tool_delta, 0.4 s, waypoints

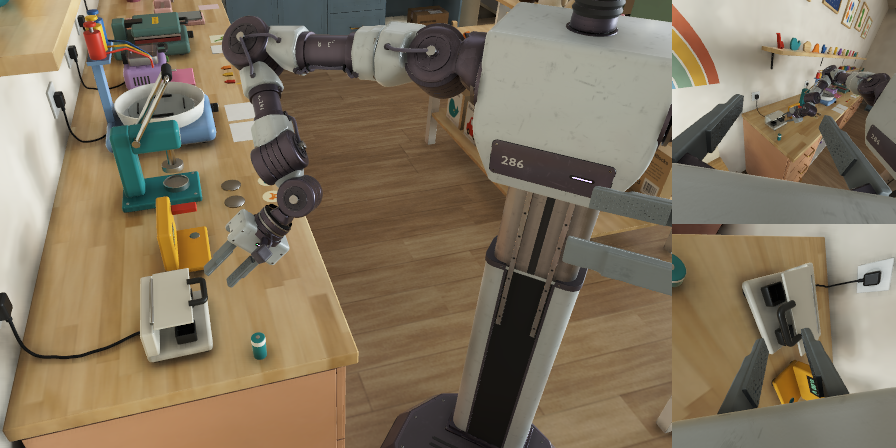R -226 713 772, -70 68 -19, -66 -73 -19, 44. L 236 311 407, -84 7 53, 53 11 84, 104. Camera 1733, 0 61 80, 100 0 0

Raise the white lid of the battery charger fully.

R499500532499500501490 L500500500500500500500
